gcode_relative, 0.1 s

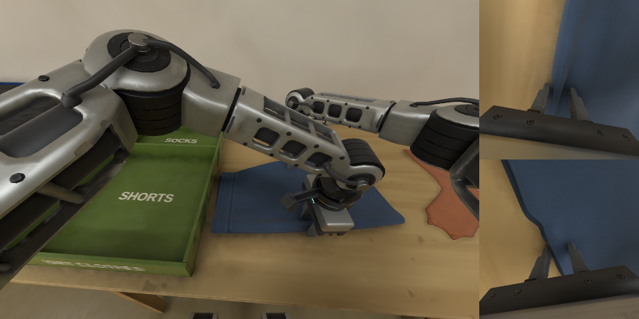R 545 -169 815, -9 -1 -100, -99 -9 9, 34. L 320 -167 815, 9 0 -100, 100 1 9, 35. Base. Head 0 40. Camera 125 0 1182, 76 0 -65, 0 -100 0

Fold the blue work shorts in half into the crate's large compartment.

T1 G91 G1 X-0.9 Y-0.1 Z0.0 A0.0 B0.0 C0.0 S30.2
T2 G91 G1 X1.6 Y0.0 Z0.0 A0.0 B-0.2 C0.0 S30.4
